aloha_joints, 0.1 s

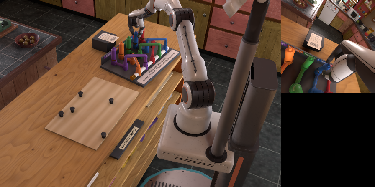R joints 64 53 57 19 48 -65, 499 -685 120, 1 -1 -100, 87 -50 1, 16, tips 21 39 176, 23 88 178, 10 64 99, -14 59 88, -31 58 79. Torso joints 575. Base. Camera 84 1125 1234, 15 -74 -65, -97 -23 5
[1.116, 0.923, 1.003, 0.329, 0.836, -1.143, 0.11, 0.021, 0.039, 0.176, 0.023, 0.088, 0.178, 0.010, 0.064, 0.099, -0.014, 0.059, 0.088, -0.031, 0.058, 0.079, 0.575, 0.000, 0.000, 0.000]

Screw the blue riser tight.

[1.116, 0.924, 1.002, 0.325, 0.837, -1.140, 0.11, 0.010, 0.041, 0.176, 0.034, 0.087, 0.178, 0.010, 0.064, 0.098, -0.014, 0.059, 0.088, -0.031, 0.058, 0.080, 0.575, 0.000, 0.000, 0.000]
